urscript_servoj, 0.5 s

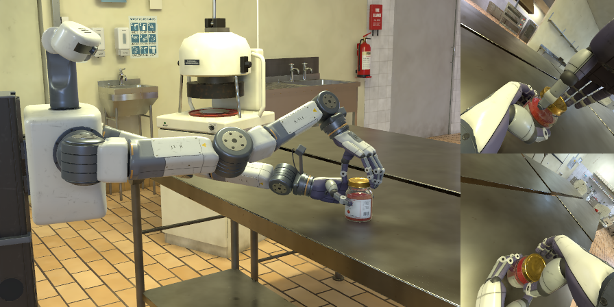R joints 86 4 -47 32 17 -91 63, 787 -213 106, 0 1 -100, 65 -76 0, 69, tips 15 5 125, 21 89 125, 4 89 125, -12 89 122, -28 90 108. L joints 71 -10 -73 33 -152 8 -64, 785 -211 52, 25 -93 -26, -97 -26 0, 63, tips 15 -8 124, 22 -86 125, 4 -87 125, -12 -85 121, -28 -82 109. Torso joints 629. Base. Camera -45 -1526 497, 33 92 -20, 94 -34 -2
servoj([1.5019, 0.0723, -0.8281, 0.5519, 0.2898, -1.5958, 1.1081]) # right
rq_move(71) # right
set_thumb([0.015, 0.005, 0.125]) # right
set_index([0.021, 0.089, 0.125]) # right
set_middle([0.004, 0.089, 0.125]) # right
set_ring([-0.012, 0.089, 0.122]) # right
set_little([-0.028, 0.090, 0.108]) # right
servoj([1.2362, -0.1798, -1.2724, 0.5782, -2.6520, 0.1472, -1.1135]) # left
rq_move(87) # left
set_thumb([0.015, -0.008, 0.124]) # left
set_index([0.022, -0.086, 0.125]) # left
set_middle([0.004, -0.087, 0.125]) # left
set_ring([-0.012, -0.085, 0.121]) # left
set_little([-0.028, -0.082, 0.109]) # left
set_torso([0.629])
set_base([0.000, 0.000, 0.0000])

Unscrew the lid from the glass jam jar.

servoj([1.5303, 0.0334, -0.8356, 0.4684, 0.2685, -1.6000, 1.1539]) # right
rq_move(91) # right
set_thumb([0.015, 0.008, 0.125]) # right
set_index([0.021, 0.084, 0.125]) # right
set_middle([0.004, 0.084, 0.125]) # right
set_ring([-0.012, 0.084, 0.122]) # right
set_little([-0.028, 0.084, 0.109]) # right
servoj([1.2339, -0.1777, -1.2682, 0.5811, -2.6559, 0.1464, -1.1130]) # left
rq_move(126) # left
set_thumb([0.016, -0.048, 0.115]) # left
set_index([0.021, -0.063, 0.122]) # left
set_middle([0.004, -0.073, 0.123]) # left
set_ring([-0.012, -0.078, 0.121]) # left
